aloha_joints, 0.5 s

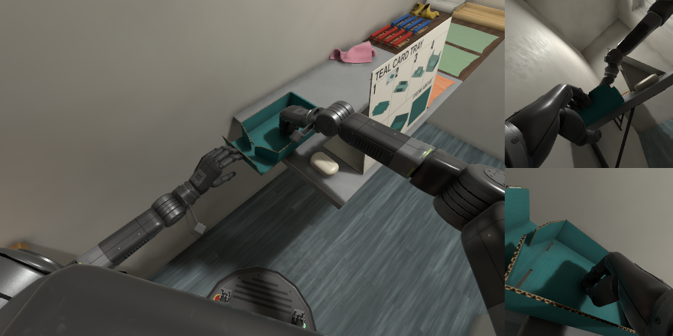R joints 72 18 -83 71 66 -31 5, 608 42 816, 17 19 -97, 62 74 25, 0, tips 10 44 119, 21 48 125, 3 52 125, -13 51 122, -27 53 109. L joints -11 39 -19 111 13 20 17, 426 164 825, 75 -49 -45, -38 25 -89, 55, tips 15 -12 125, 21 -82 125, 4 -82 125, -13 -82 121, -27 -84 109. Torso joints 259. Base. Head 14 52. Camera 96 19 1337, 54 15 -83, 24 -97 -2
[-0.192, 0.682, -0.328, 1.931, 0.226, 0.341, 0.299, 0.57, 0.015, -0.012, 0.125, 0.021, -0.082, 0.125, 0.004, -0.082, 0.125, -0.013, -0.082, 0.121, -0.027, -0.084, 0.109, 1.261, 0.323, -1.455, 1.240, 1.153, -0.550, 0.094, 0.00, 0.010, 0.044, 0.119, 0.021, 0.048, 0.125, 0.003, 0.052, 0.125, -0.013, 0.051, 0.122, -0.027, 0.053, 0.109, 0.259, 0.000, 0.000, 0.000, 0.245, 0.909]

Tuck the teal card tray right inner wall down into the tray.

[-0.077, 0.623, -0.393, 1.852, 0.208, 0.332, 0.297, 0.58, 0.015, -0.012, 0.125, 0.021, -0.082, 0.125, 0.004, -0.082, 0.125, -0.013, -0.082, 0.121, -0.027, -0.084, 0.109, 1.254, 0.319, -1.461, 1.231, 1.161, -0.551, 0.087, 0.00, 0.009, 0.045, 0.119, 0.022, 0.048, 0.124, 0.003, 0.052, 0.126, -0.012, 0.051, 0.122, -0.027, 0.054, 0.109, 0.259, 0.000, 0.000, 0.000, 0.246, 0.909]
